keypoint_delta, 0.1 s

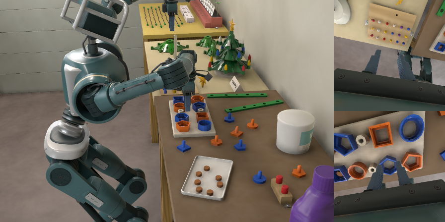R 71 772 1591, 0 100 1, 9 1 -100, 30. L 15 579 2084, -1 100 0, 9 0 -100, 40. Base. Camera 862, -1 45 89, 100 1 0

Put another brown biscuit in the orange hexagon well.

R508499447500501498500500498 L500500500500500500500500500 B500500500
